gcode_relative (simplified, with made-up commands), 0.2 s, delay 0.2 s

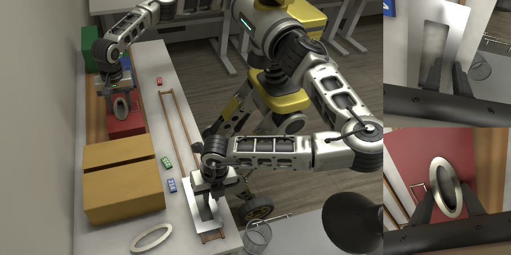R 548 34 93, 0 -1 -100, 100 -2 0, 47. L 350 400 22, 0 0 -100, -100 2 0, 19. Base. Camera 505 737 711, -19 -65 -74, -96 28 0

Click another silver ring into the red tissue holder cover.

T1 G91 G1 X0.0 Y0.0 Z3.0 A-0.2 B0.0 C0.0 S37.5
T2 G91 G1 X0.0 Y0.0 Z0.0 A0.0 B0.0 C0.0 S0.3
